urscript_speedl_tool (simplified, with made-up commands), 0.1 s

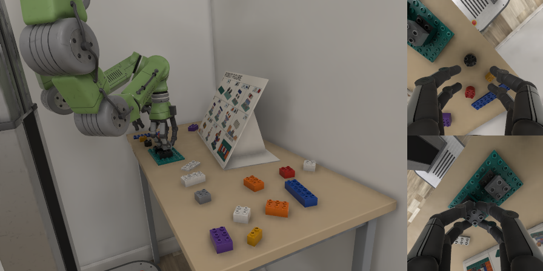R -157 306 895, 0 100 0, 39 0 92, 1, tips 20 -9 144, 18 8 145, -18 11 145, -18 -13 146. L -260 287 1068, 0 100 0, -91 0 40, 50, tips 19 33 146, 18 -33 146, -18 -33 146, -18 33 146. Base. Camera 363, -2 31 95, 100 8 0

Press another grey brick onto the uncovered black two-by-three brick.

right: speedl(in_tool([0.000, -0.003, 0.009, 0.00, 0.00, 0.00]), a=5)
right: rq_move(255)
right: set_thumb([0.000, 0.000, 0.000])
right: set_index([0.000, 0.000, 0.000])
right: set_middle([0.000, 0.000, 0.000])
right: set_ring([0.000, 0.000, 0.000])
left: speedl(in_tool([0.000, 0.000, 0.000, 0.00, 0.00, 0.00]), a=5)
left: rq_move(153)
left: set_thumb([0.000, 0.000, 0.000])
left: set_index([0.000, 0.000, 0.000])
left: set_middle([0.000, 0.000, 0.000])
left: set_ring([0.000, 0.000, 0.000])
set_base([0.000, 0.000, 0.00])
